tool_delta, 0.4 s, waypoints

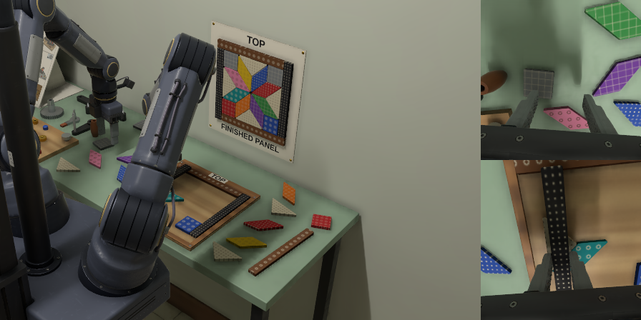R -165 940 1363, 0 100 -1, 79 -1 -61, 23. L -345 937 1574, 0 100 0, 67 0 -75, 61. Camera 991, 3 54 84, 100 -5 0

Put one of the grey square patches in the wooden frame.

R501463511501501502495 L503463509501500500500
